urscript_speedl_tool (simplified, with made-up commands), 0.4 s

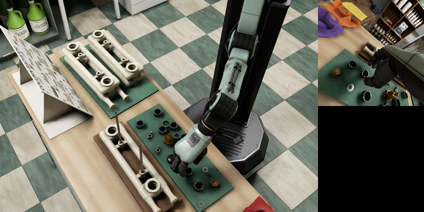R 105 1056 552, -2 100 3, -82 0 -58, 44, tips 20 24 149, 30 88 150, 8 88 150, -14 48 80. Base. Camera 1126, 0 79 61, 100 0 0

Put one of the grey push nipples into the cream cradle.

speedl(in_tool([0.000, 0.000, 0.028, 0.00, 0.00, 0.00]), a=5)
rq_move(157)
set_thumb([0.000, 0.000, 0.000])
set_index([0.000, 0.000, 0.000])
set_middle([0.000, 0.000, 0.000])
set_ring([0.000, 0.000, 0.000])
set_base([0.000, 0.000, 0.000])
